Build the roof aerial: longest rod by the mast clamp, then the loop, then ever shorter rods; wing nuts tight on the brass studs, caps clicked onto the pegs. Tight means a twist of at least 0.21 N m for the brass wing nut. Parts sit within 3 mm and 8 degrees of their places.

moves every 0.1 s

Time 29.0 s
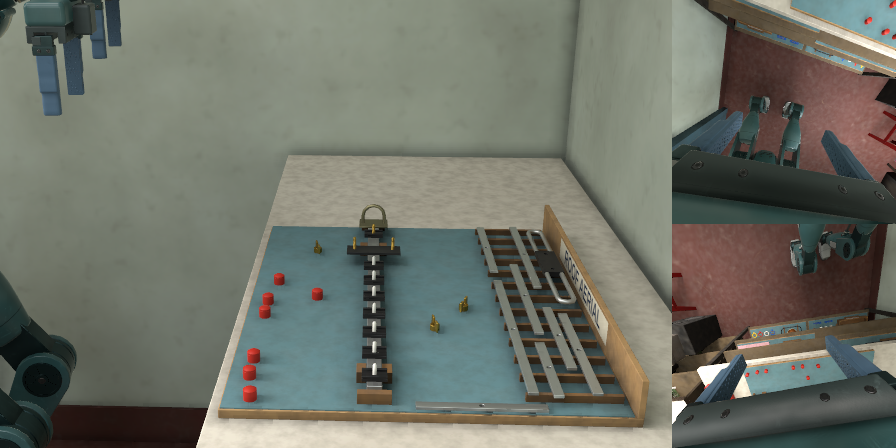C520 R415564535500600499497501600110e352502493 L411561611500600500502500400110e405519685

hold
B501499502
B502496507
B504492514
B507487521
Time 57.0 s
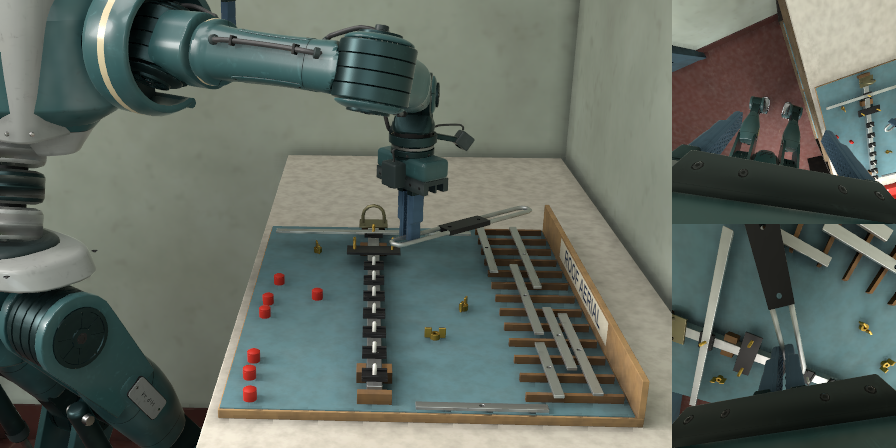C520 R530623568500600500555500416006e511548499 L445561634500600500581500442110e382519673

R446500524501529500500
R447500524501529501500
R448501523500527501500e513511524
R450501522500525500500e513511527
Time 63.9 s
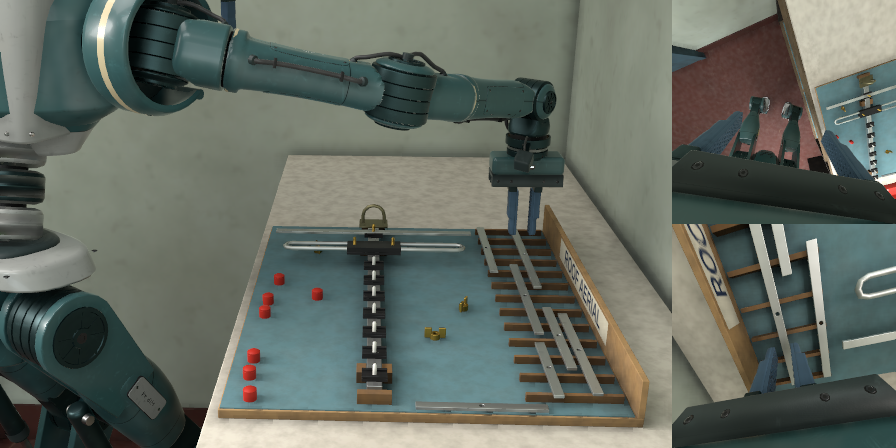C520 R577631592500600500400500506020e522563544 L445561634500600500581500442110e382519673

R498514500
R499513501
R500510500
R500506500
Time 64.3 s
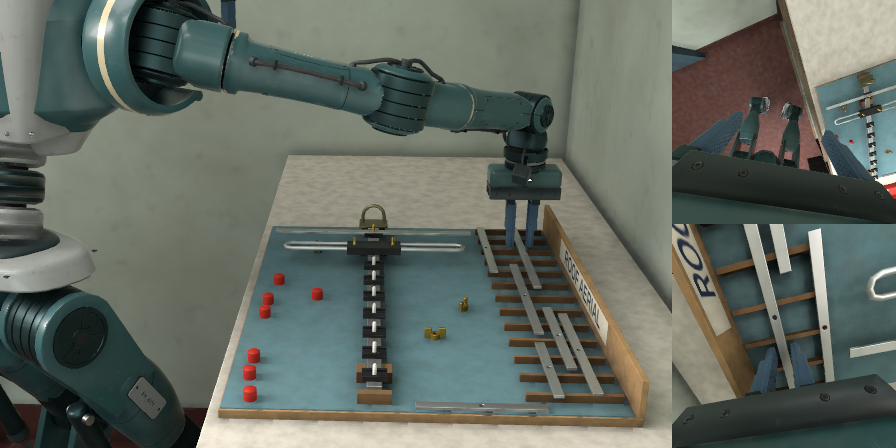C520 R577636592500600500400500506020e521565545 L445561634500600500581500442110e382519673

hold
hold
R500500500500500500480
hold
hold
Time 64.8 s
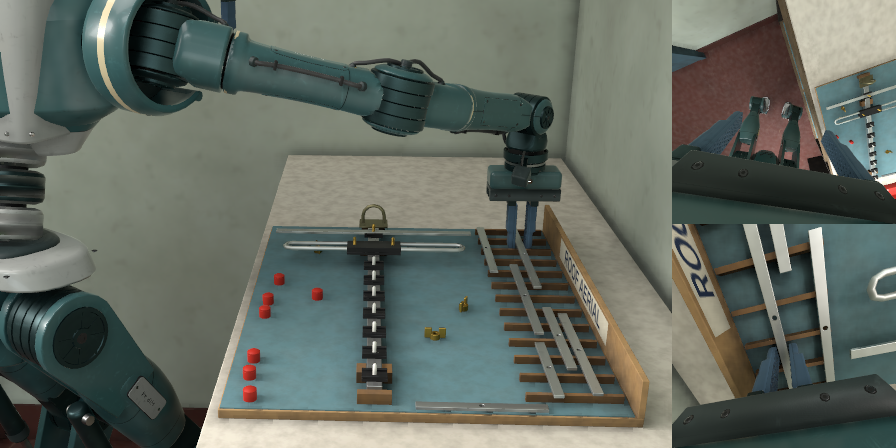C520 R577636592500600500400500506012e521565545 L445561634500600500581500442110e382519673

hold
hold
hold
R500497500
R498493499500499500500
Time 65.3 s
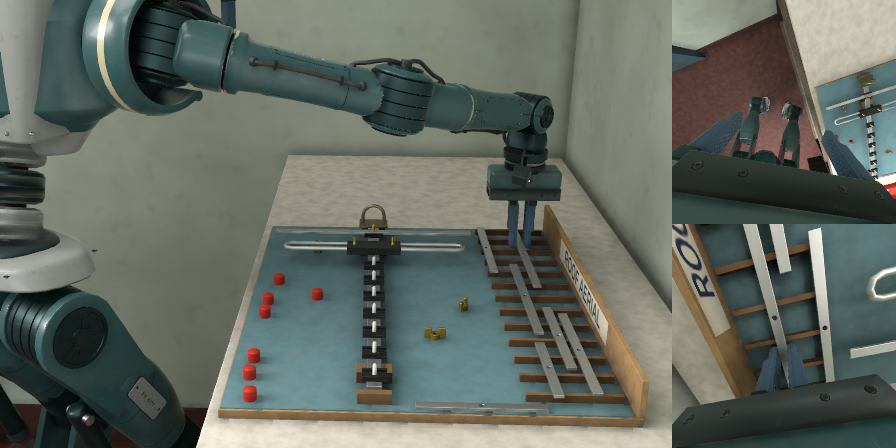C520 R577635592500600500400500506011e521565545 L445561634500600500581500442110e382519673

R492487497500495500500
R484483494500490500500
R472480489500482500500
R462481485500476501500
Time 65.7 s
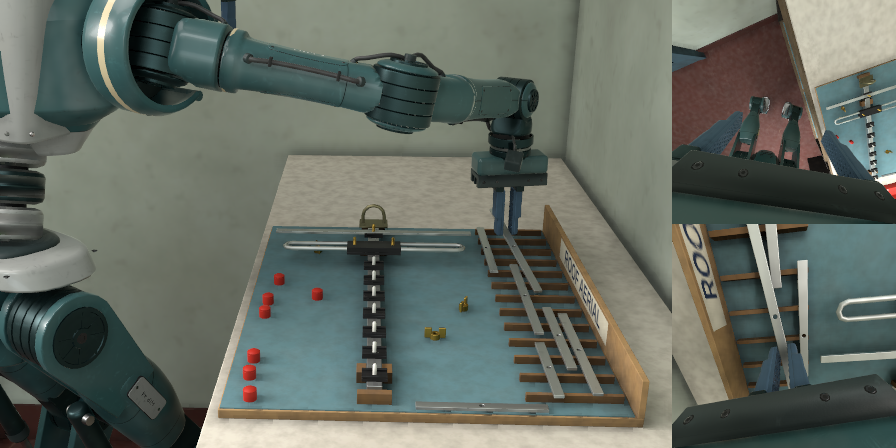C520 R568628589501600500401501487012e522561534 L445561634500600500581500442110e382519673

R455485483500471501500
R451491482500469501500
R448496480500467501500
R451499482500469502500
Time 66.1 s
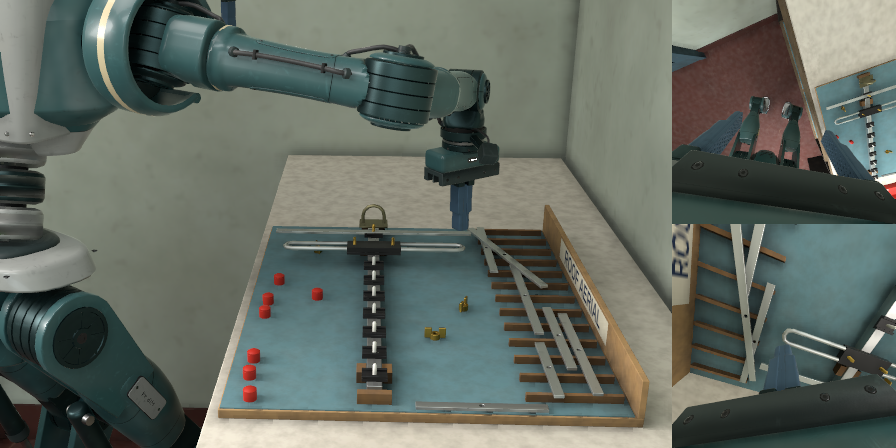C520 R551624583502600500413502451000e519556516 L445561634500600500581500442110e382520673

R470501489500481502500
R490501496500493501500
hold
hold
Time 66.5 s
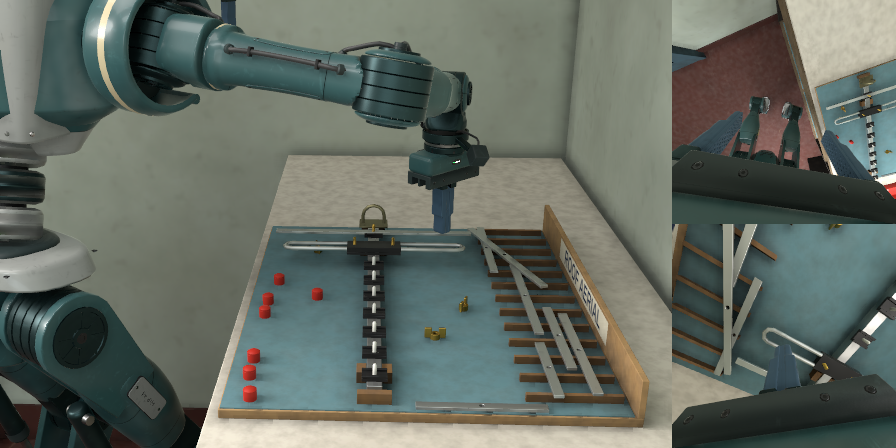C520 R543624580501600500423501436000e517554511 L445561634500600500581500442110e382519673

R503501501500502500520
R508502503500505501500
R517503506499510501500
R525504509499514500500
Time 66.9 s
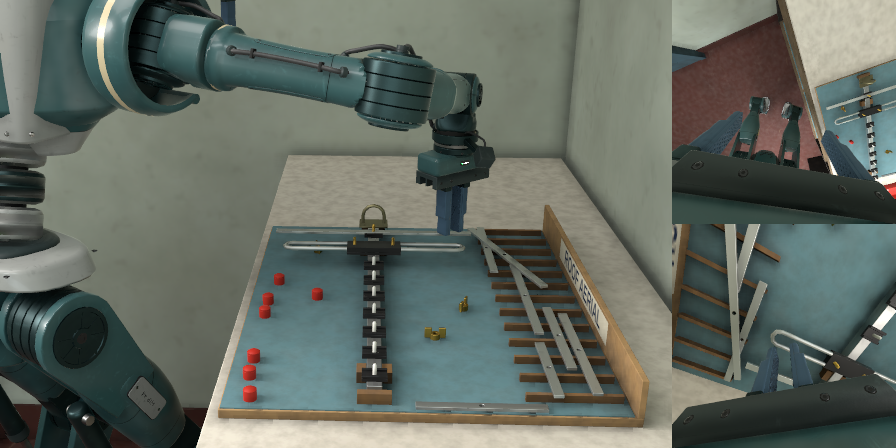C520 R547625581500600500418500442017e518556514 L445561634500600500581500442110e382519673

R533505512500518500500
R536505513500519500500
R532504511500517499500
R525504509500513499500
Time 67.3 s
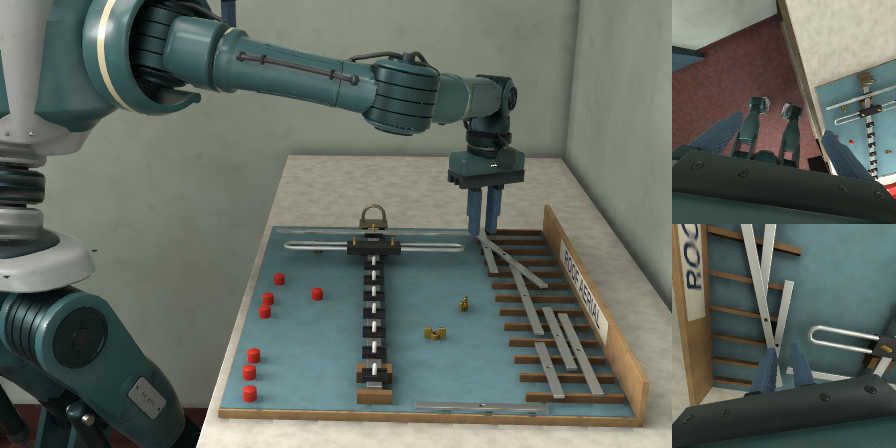C520 R561627586499600500406499467020e521559524 L445561634500600500581500442110e382519673

R516503505500509499500
R508503503
R503501501
hold
R500500500
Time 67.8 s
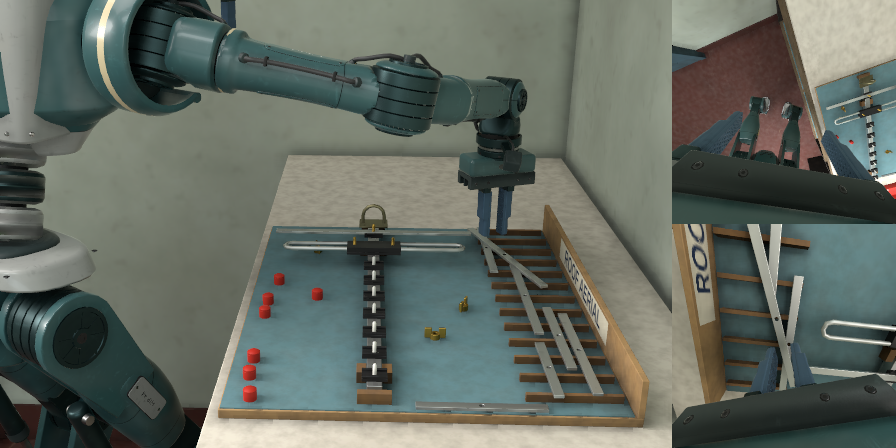C520 R565628587500600500404500472020e521561528 L445561634500600500581500442110e382519673

R500500500500501500500
hold
hold
R500502500
R501504500
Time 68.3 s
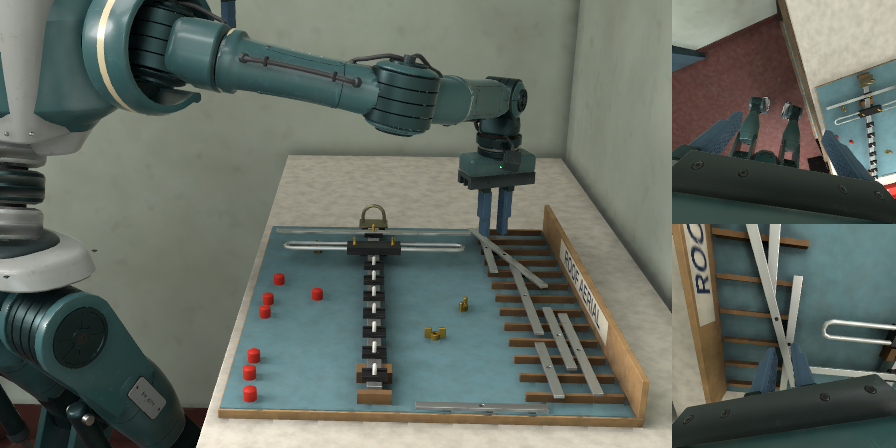C520 R565628587500600500404500473020e521561528 L445561634500600500581500442110e382519673

R501507499
R501509499
R500510499500501500500
R500509500
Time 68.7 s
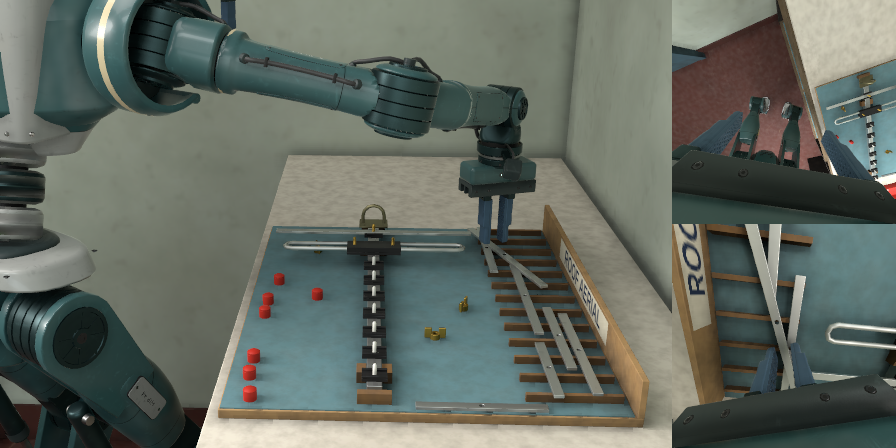C520 R565632587500600500404500473020e521562529 L445561634500600500581500442110e382519673

R500507500
R500504500
R500502500
hold
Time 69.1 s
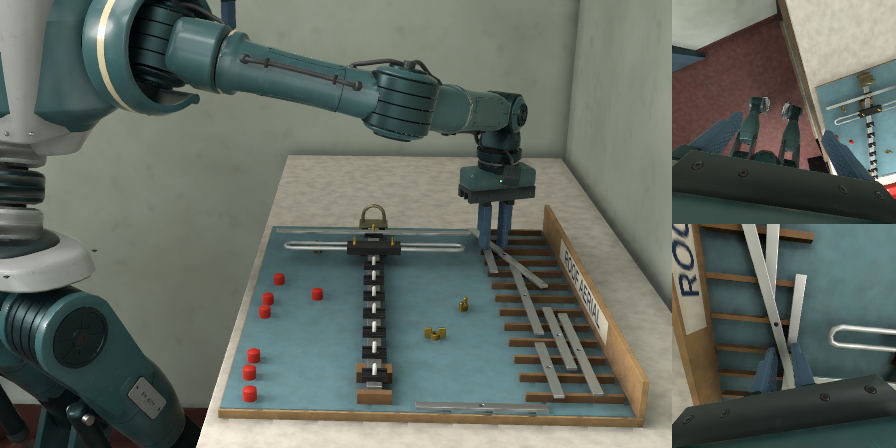C520 R565634587500600500404500474020e521563529 L445561634500600500581500442110e382519673

R500500501500500500480
hold
R500500500
hold
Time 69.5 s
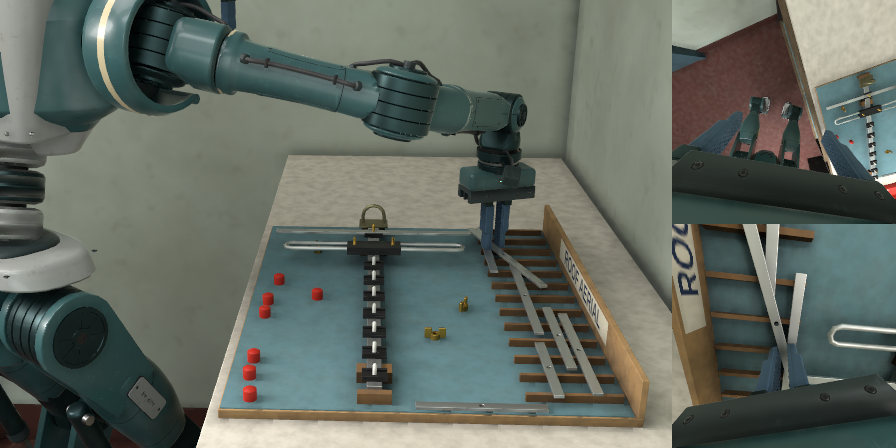C520 R565634587500600500404500474011e521563529 L445561634500600500581500442110e382519673

hold
hold
R500497500
R499494500
R495488498500497500500
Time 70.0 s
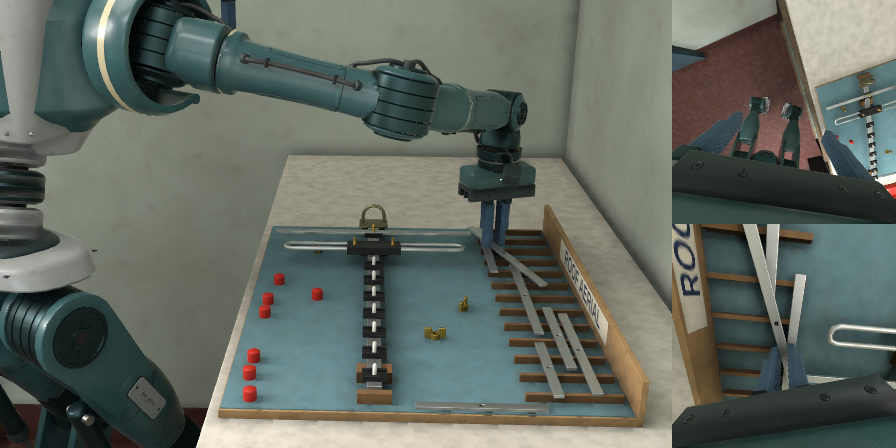C520 R565633587500600500403500474011e521562529 L445561634500600500581500442110e382519673

R489484496500493500500
R479482491500486500500
R468483488500480500500
R458487484500474501500
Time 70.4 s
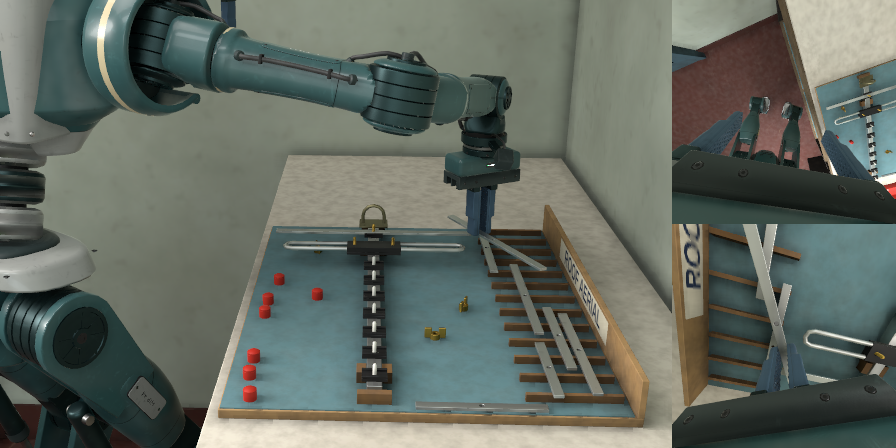C520 R557626584501600500410501457011e520558520 L445561634500600500581500442110e382519673

R452491482500470501500
R448496480500468501500
R447499480500467501500
R447500480500467501500
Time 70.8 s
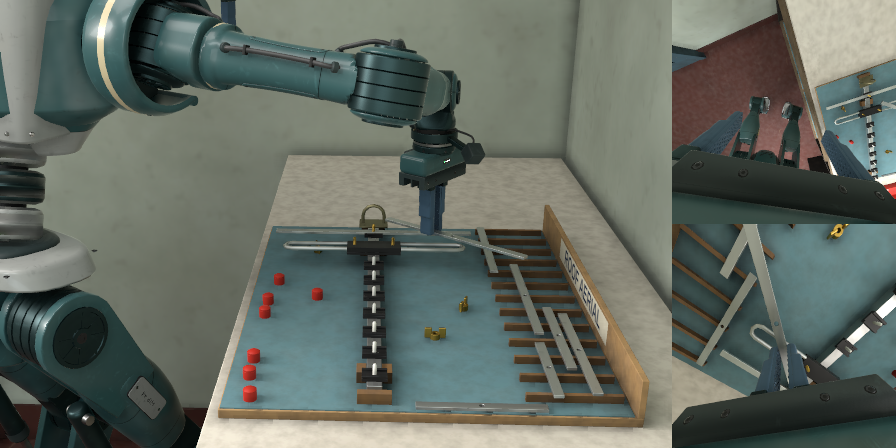C520 R536624576501600500437500422011e515552506 L445561634500600500581500442110e382520673

R447500480500467501500
R449502481500469501500
R452503482500472501500
R460503485500478501500
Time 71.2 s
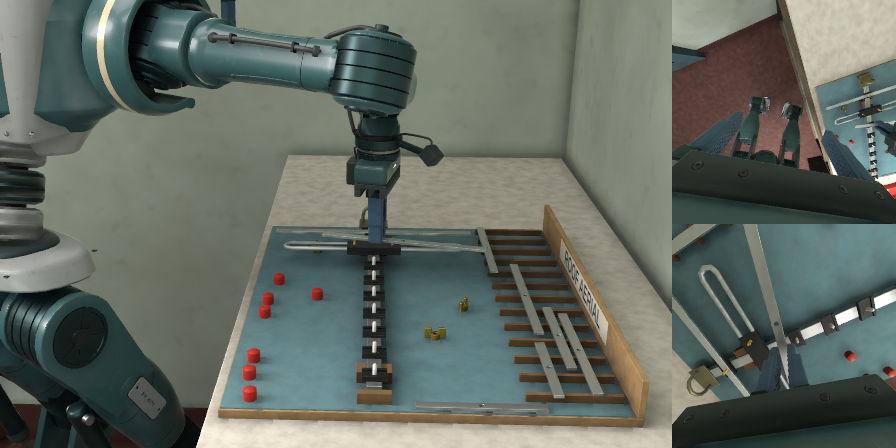C520 R517624569500600500473500404011e510547497 L445561634500600500581500442110e382519673

R469504488500484501500
R481503493500490500500
R489503496500494500500
hold
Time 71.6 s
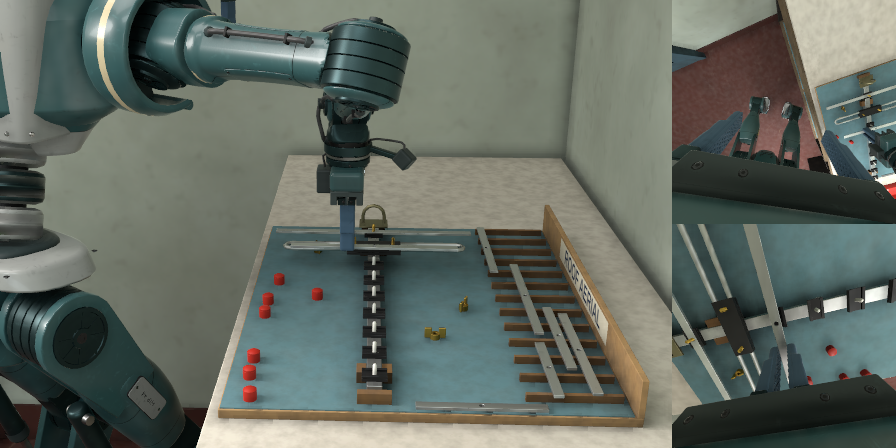C520 R506625565500600500494500400011e508545495 L445561634500600500581500442110e382519673

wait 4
R500500500
hold
hold
R500501500
R501502500
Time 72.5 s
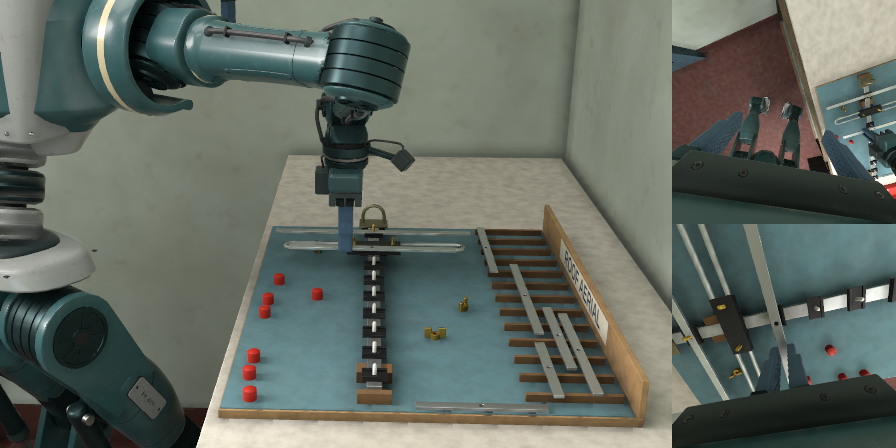C520 R505626565500600500495500400011e508545495 L445561634500600500581500442110e382519673

R501504500
R502506500500501500500
R501508500
R501509500
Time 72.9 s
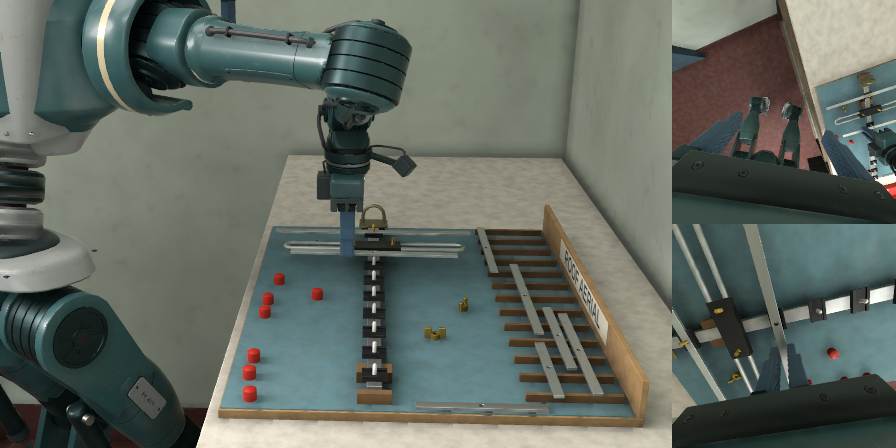C520 R506628565500600500494500400011e509546496 L445561634500600500581500442110e382519673

R500509500
R500508500
R500506500
R500504500
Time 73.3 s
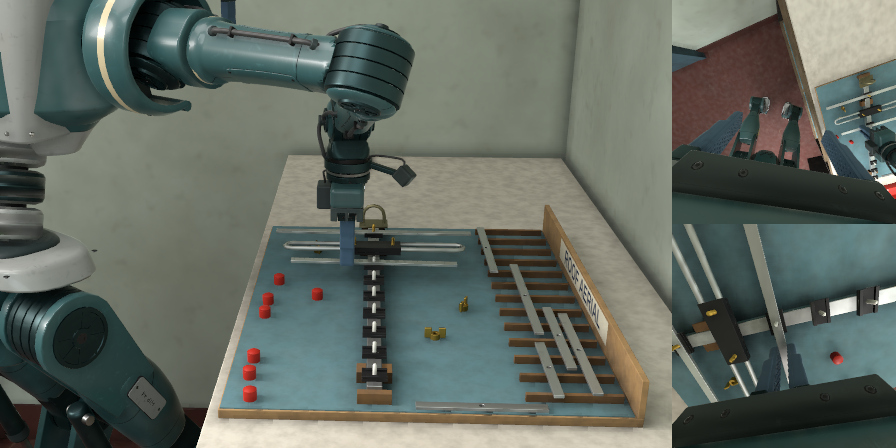C520 R506631565500600500494500400011e510547497 L445561634500600500581500442110e382519673

hold
hold
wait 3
R500500500500500500510
R500500500500500500509
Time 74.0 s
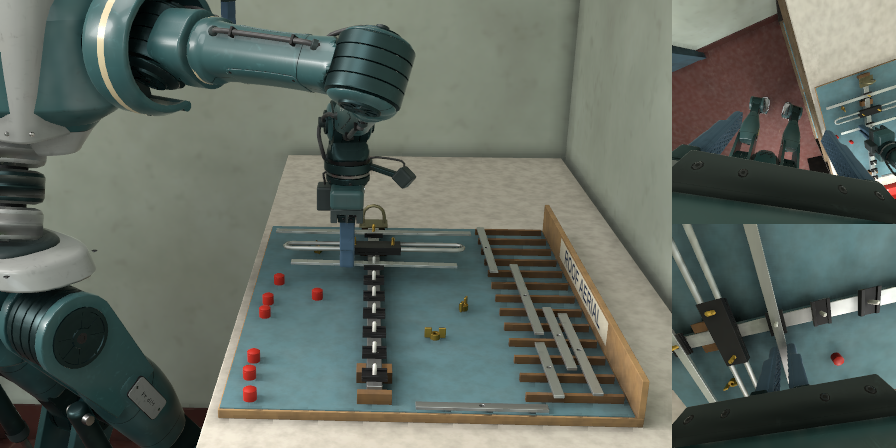C520 R506632565500600500494500400011e510547497 L445561634500600500581500442110e382519673

hold
hold
hold
hold
R500498500
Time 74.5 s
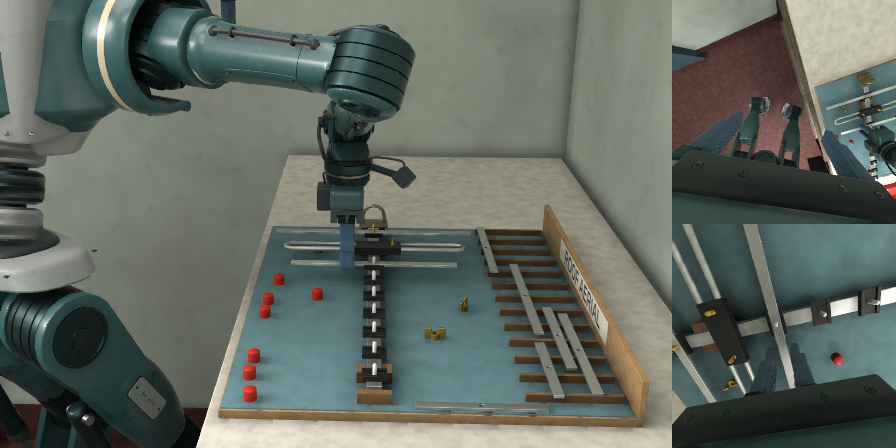C520 R506632565500600500494500400020e510547497 L445561634500600500581500442110e382519673

R501494500
R504490499500503500500
R508487498500507500500
R518488496500513500500
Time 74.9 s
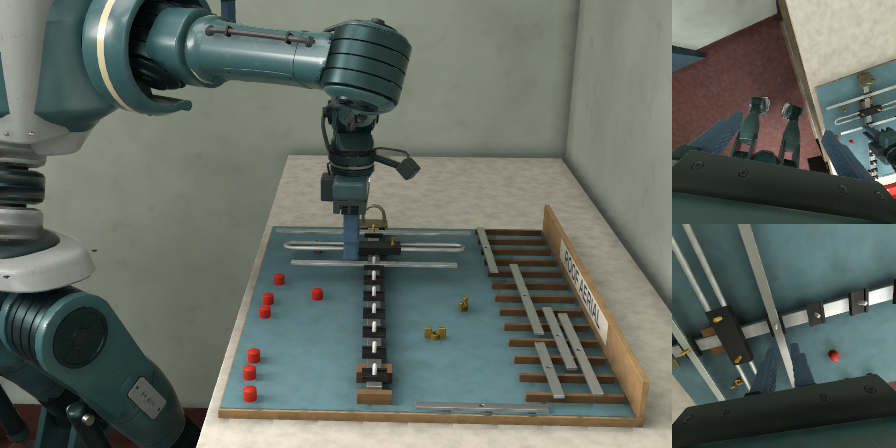C520 R508628564500600500487500401020e509545495 L445561634500600500581500442110e382519673

R528490494500520500500
R538494491499528500500
R544498490499533500500
R547500489500535500500
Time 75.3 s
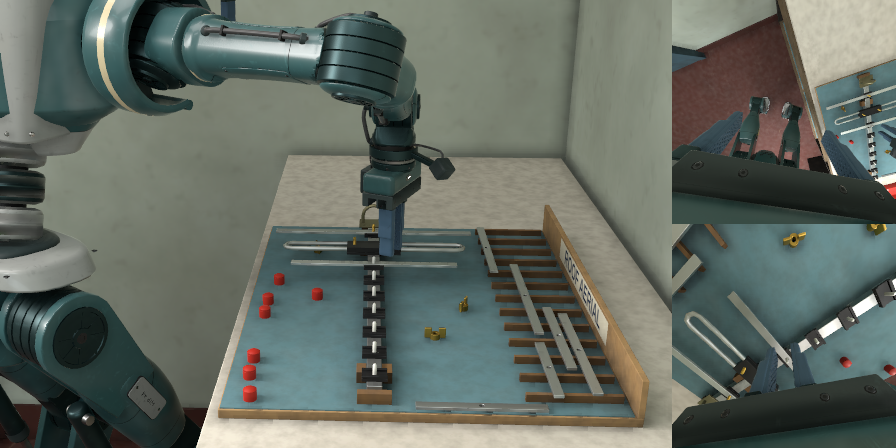C520 R524625561500600500448500414020e507543494 L445561634500600500581500442110e382519673

R548500489500535500500
R549500489500536500500
R548500490500536499500
R548501489500535499500
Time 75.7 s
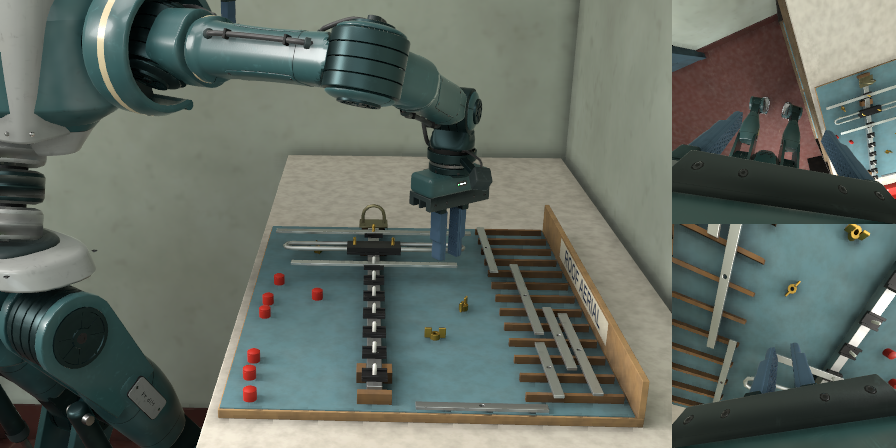C520 R542625556500600500416500446020e509545495 L445561634500600500581500442110e382519673

R547501489499534500500
R545503490499532500500
R542505491500528499500
R535507492500522499500
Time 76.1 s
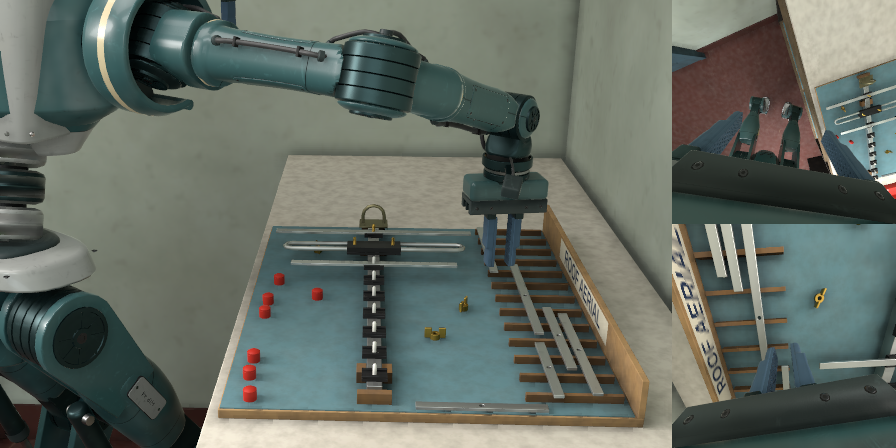C520 R561626552499600500401499489020e512549500 L445561634500600500581500442110e382519673

R527507494500516499500
R516505497500509499500
R508503498500505499500
R503502499
